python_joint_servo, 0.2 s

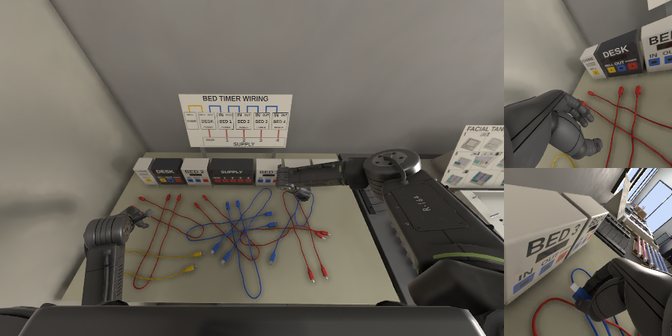R joints 76 23 -122 80 57 -81 160, 522 -205 51, 13 4 -99, 12 -99 -2, 10, tips 15 29 104, 15 52 106, 4 51 105, -10 44 101, -23 46 92. L joints -20 12 22 130 4 -79 37, 361 381 130, 9 -10 -99, -71 -70 0, 26, tips 12 -20 104, 18 -59 105, 3 -59 105, -10 -60 102, -23 -61 92. Torso joints 840. Base. Head 0 50. Camera 131 2 706, 64 0 -77, 0 -100 0
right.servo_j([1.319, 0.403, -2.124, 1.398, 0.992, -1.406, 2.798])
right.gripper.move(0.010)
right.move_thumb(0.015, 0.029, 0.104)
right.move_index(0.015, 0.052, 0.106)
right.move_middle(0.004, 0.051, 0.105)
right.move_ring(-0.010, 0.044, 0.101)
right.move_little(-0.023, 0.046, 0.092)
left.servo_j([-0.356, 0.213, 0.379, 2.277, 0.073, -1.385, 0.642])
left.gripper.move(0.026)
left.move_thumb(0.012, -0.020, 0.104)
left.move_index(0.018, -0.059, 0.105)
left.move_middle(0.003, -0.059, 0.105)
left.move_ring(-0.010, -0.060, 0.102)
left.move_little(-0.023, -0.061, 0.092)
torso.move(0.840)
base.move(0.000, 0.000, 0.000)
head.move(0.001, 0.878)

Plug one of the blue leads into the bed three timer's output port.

right.servo_j([1.320, 0.362, -2.153, 1.341, 1.027, -1.407, 2.819])
right.gripper.move(0.000)
right.move_thumb(0.016, 0.056, 0.091)
right.move_index(0.016, 0.033, 0.098)
right.move_middle(0.004, 0.044, 0.102)
right.move_ring(-0.010, 0.042, 0.101)
right.move_little(-0.023, 0.047, 0.092)
left.servo_j([-0.357, 0.213, 0.380, 2.277, 0.074, -1.385, 0.642])
left.gripper.move(0.027)
left.move_thumb(0.013, -0.019, 0.104)
left.move_little(-0.023, -0.062, 0.092)
head.move(0.000, 0.878)
